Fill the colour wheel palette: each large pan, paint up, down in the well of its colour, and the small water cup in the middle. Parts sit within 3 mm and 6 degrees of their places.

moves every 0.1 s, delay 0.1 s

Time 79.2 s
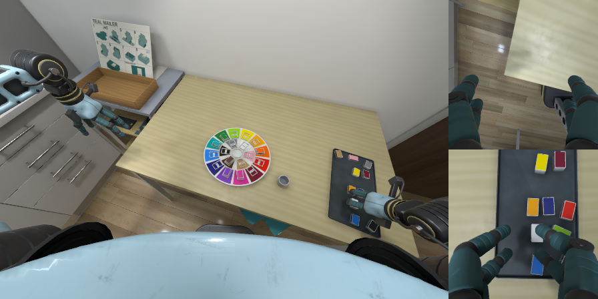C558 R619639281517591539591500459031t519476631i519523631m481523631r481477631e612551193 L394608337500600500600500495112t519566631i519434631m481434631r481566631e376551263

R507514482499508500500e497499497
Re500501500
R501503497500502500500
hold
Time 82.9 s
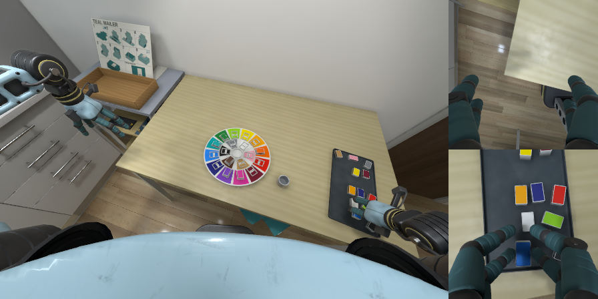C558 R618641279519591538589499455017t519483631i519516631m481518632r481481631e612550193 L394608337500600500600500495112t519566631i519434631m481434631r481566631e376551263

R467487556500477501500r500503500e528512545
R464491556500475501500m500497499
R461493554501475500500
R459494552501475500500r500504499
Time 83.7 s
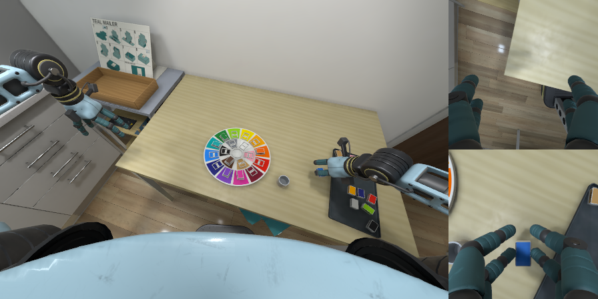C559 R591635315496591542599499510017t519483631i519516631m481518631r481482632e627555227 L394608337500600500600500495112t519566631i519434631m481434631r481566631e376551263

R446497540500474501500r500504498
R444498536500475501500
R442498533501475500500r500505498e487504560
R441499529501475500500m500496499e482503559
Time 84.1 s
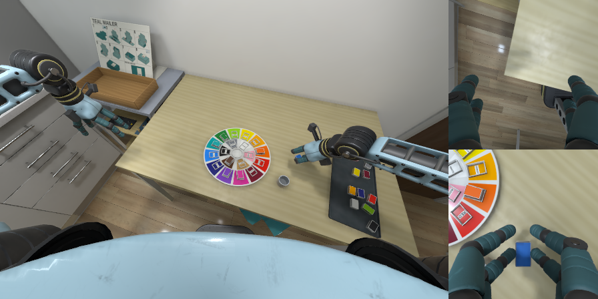C559 R573634329483591538592500540017t519483631i519516631m481518631r481482631e627558248 L394608337500600500600500495112t519566631i519434631m481434631r481566631e376551263

R439499526501475500500e478502557
R438500522501475501500r500505499e475502553
R436500519501475501500m500495499
R436500515500475501500
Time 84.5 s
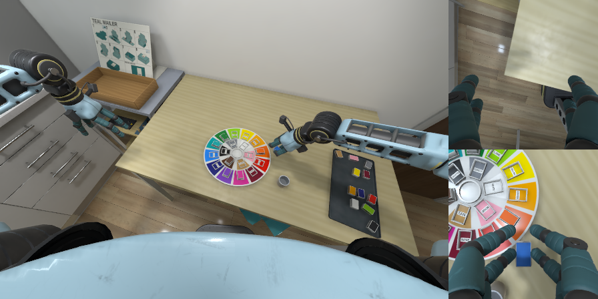C559 R551634337473591532576500565017t519483631i519516631m481518631r481483631e620559268 L394608337500600500600500495112t519566631i519434631m481434631r481566631e376551262

R435500512500475501500
R434501508500475500500
R434501504501475501500m500494499
R434502501501475501500
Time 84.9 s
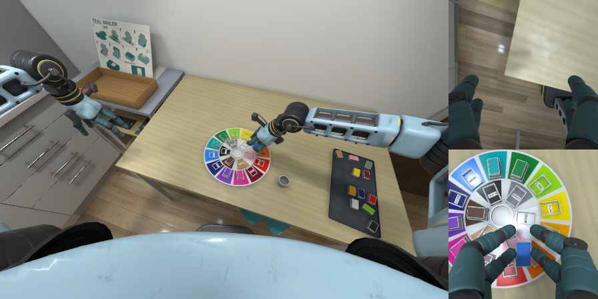C559 R529635342465591522553500584017t519483631i519516631m481518631r481483631e608560284 L394608337500600500600500495112t519566631i519434631m481434631r481566631e376551262

R435503498501475501500e454507532
R435504495501475500500m500494498
R435506492500475500500r500506498
R438508489500475501500
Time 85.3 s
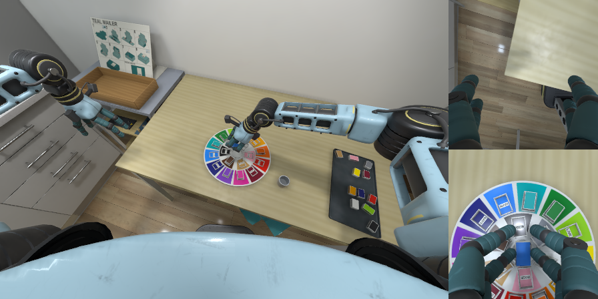C559 R506636341460591511526500597017t519483631i519516631m481517632r481482631e593563295 L394608337500600500600500495112t519566631i519434631m481434631r481566631e376551262

R445510488500477501500
R457513489501480501500
R471515492501484501500
R484513494501489500500
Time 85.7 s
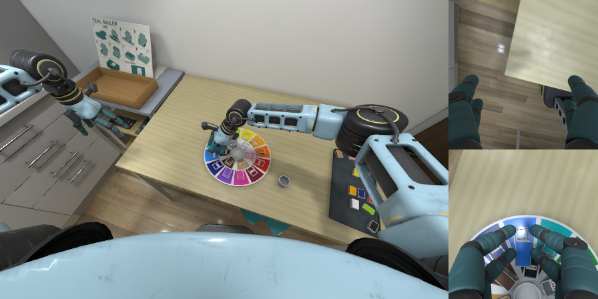C559 R489639338458591500502501600017t519483631i519516631m481517631r481482631e577567301 L394608336500600500600500495112t519566631i519434631m481434631r481566631e376551262

R494508497
Rr500507498
Rm500494497
hold
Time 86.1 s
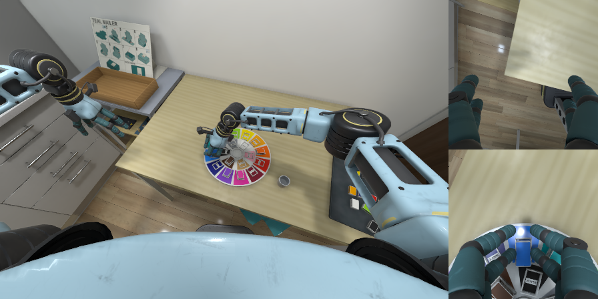C559 R485642336458591497492500600017t519483631i519516631m481517631r481482631e572570302 L394608337500600500600500495112t519566631i519434631m481434631r481566631e376551262

hold
hold
hold
R502499499m500493498
hold
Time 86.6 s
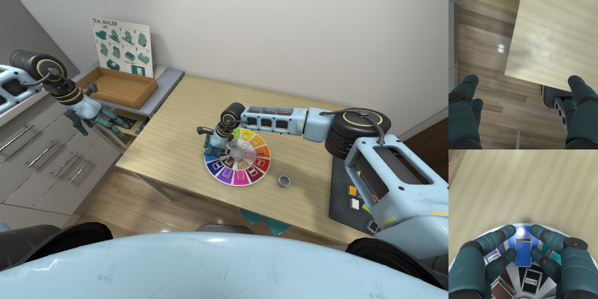C559 R485642336458591497493500600017t519483631i519516631m481517631r481483631e572570302 L394608337500600500600500495112t519566631i519434631m481434631r481566631e376551262

Rr500507498
R501499499
Rm500493499
hold
hold
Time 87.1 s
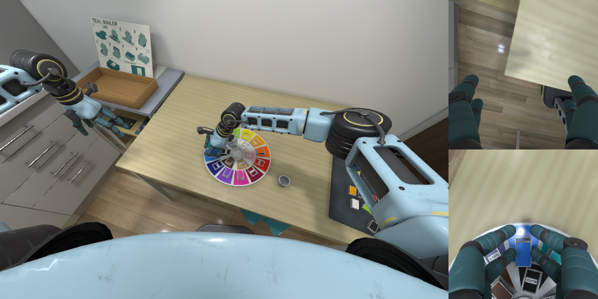C559 R485642336458591497493500600017t519483631i519516631m481517631r481483631e572570302 L394608337500600500600500495112t519566631i519434631m481434631r481566631e376551262

hold
R501504499r500508498
R501509498
R501512498
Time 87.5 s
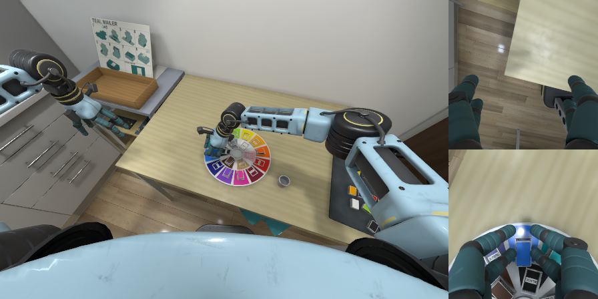C559 R485642336458591497493500600017t519483631i519516631m481517632r481483631e572570302 L394608337500600500600500495112t519566631i519434631m481434631r481566631e376551262

R501511499m500492497
R501508499
R501506499
hold
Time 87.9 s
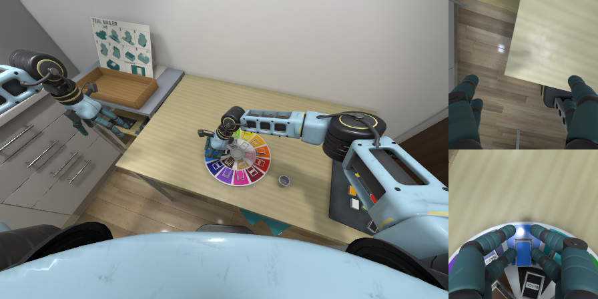C559 R485646336458591497493500600017t519483631i519516631m481517632r481483631e571572301 L394608337500600500600500495112t519566631i519434631m481434631r481566631e376551262

Rr500508497
hold
hold
Rt500494500i500507500m500499498r500501498
Rm500500498r500499498
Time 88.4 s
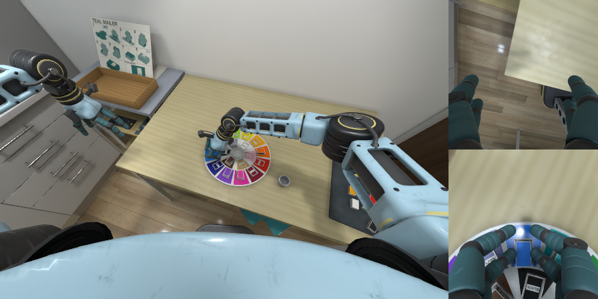C559 R485647336458591497493500600017t519483631i519516631m481517631r481483631e571573301 L395608337500600500600500495112t519566631i519434631m481434631r481566631e376551262

R501500499m500500498r500499498
Rm500501499r500498499
hold
Rm500502500r500497501
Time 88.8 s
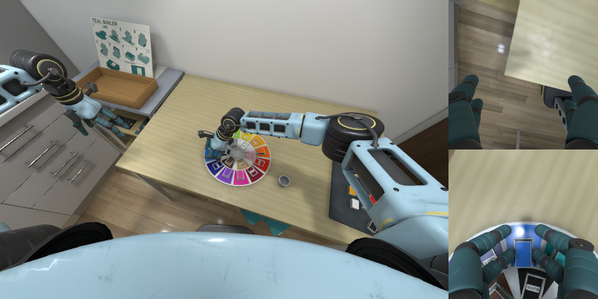C559 R485648336458591497493500600030t519477631i519523631m481519630r481481629e571573301 L394608337500600500600500495112t519566631i519434631m481434631r481566631e376551262

Rm500503501r500497501
Rr500497501
R501495499m500502501r500498501
R501488499
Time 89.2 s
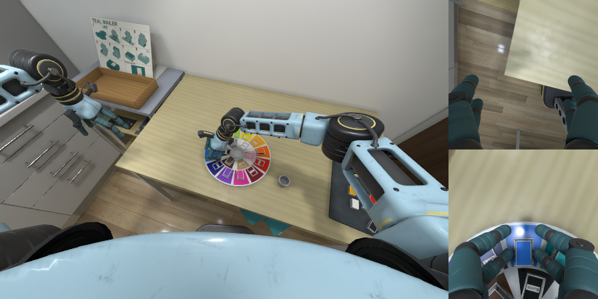C559 R485647336458591497493500600030t519477631i519523631m481522630r481478630e571573301 L394608337500600500600500495112t519566631i519434631m481434631r481566631e376551262

R508480499500502500500m500501501
R520474500500505500500
R536474500499510500500
R552479501499515500500
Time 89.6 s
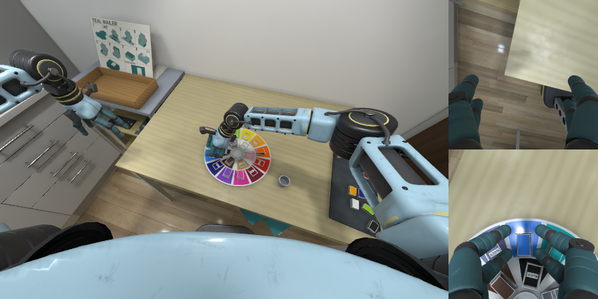C559 R489641336458591499496500600030t519477631i519523631m481523631r481477631e574570301 L395608337500600500600500495112t519566631i519434631m481434631r481566631e376551262

R563486501499519500500
R568492501500521500500e555486476
R569495502500523500500e552488472
R569497502500523500500e548489469
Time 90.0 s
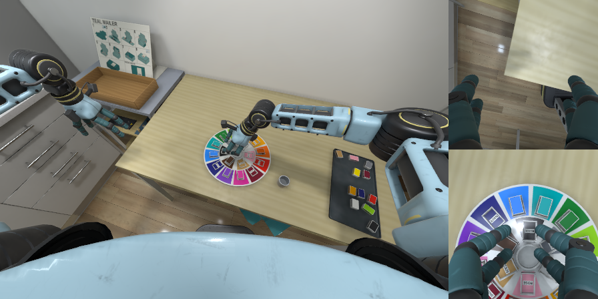C559 R509636337459591508518500598030t519477631i519523631m481523631r481477631e592565296 L394608337500600500600500495112t519566631i519434631m481434631r481566631e376551262

R570498502499524500500e545490466
R570498502499523500500
R571499501499523500500
R570499501500523500500
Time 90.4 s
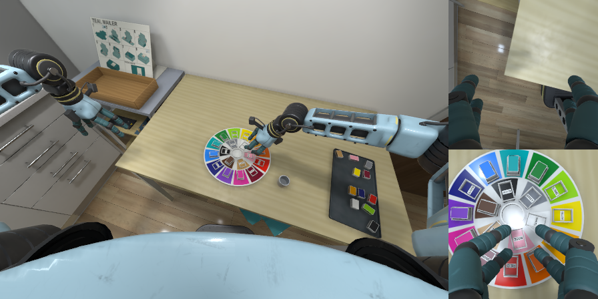C559 R532635339462591518544500590030t519477631i519523631m481523631r481477631e608560284 L394608337500600500600500495112t519566631i519434631m481434631r481566631e376551262

R570500501500524499500
R570500501500524499500
R570500501500524499500
R570500501500523500500
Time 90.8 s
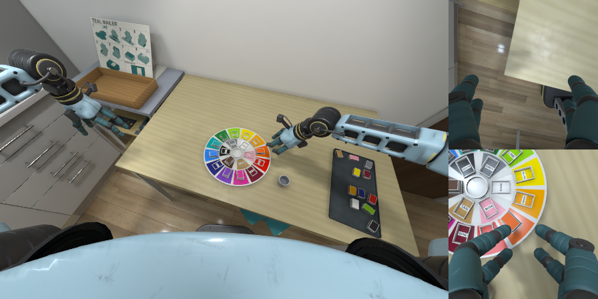C559 R556635340468591528567500574030t519477631i519523631m481523631r481477631e619559270 L394608337500600500600500495112t519566631i519434631m481434631r481566631e376551262

R570500502500523500500
R570501502500523500500
R570501501500524499500
R571502500500524499500e507495478
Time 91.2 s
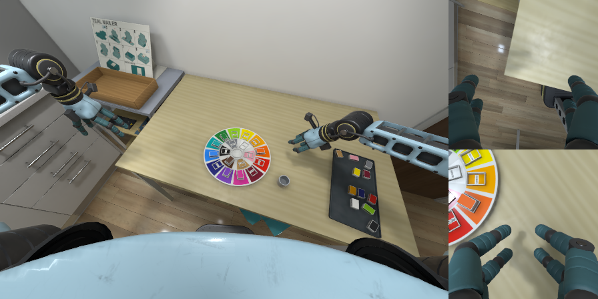C559 R580635341477590536585501553030t519477631i519523631m481523631r481477631e624558258 L394608337500600500600500495112t519566631i519434631m481434631r481566631e376551262

R570501500500523499500
R570502501500523499500
R570503501500523499500
R570505500500524500500
